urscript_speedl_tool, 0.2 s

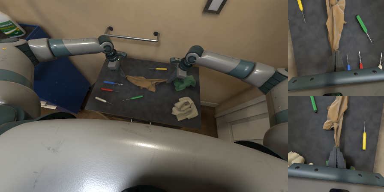R 183 644 411, -26 97 4, 16 0 99, 2. L -147 645 463, 20 98 -3, -15 0 -99, 2. Base. Camera 1471, 0 91 41, 100 0 0

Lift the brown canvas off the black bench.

speedl(in_tool([0.000, 0.000, 0.000, 0.00, 0.00, 0.00]), a=5) # right
rq_move(255) # right
speedl(in_tool([-0.022, 0.001, -0.004, 0.00, 0.00, 0.00]), a=5) # left
rq_move(255) # left
set_base([0.000, 0.000, 0.00])
